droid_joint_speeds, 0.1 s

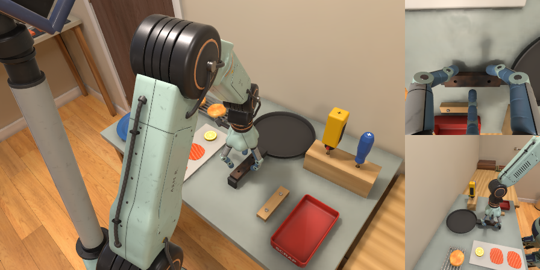R joints -25 17 117 -6 37 50, 364 179 50, 0 0 -100, 94 -34 0, 59, tips 0 -38 147, 33 19 147, -33 19 147. Torso joints 249. Base. Camera -15 -277 768, 34 62 -70, 81 -58 -12

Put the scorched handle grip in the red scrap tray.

[0.02, 0.08, 0.02, -0.01, -0.10, 0.00, 0.75, 0.000, 0.026, 0.001, -0.015, -0.008, 0.002, 0.000, 0.000, 0.000, 0.000, 0.000, 0.000, 0.00]
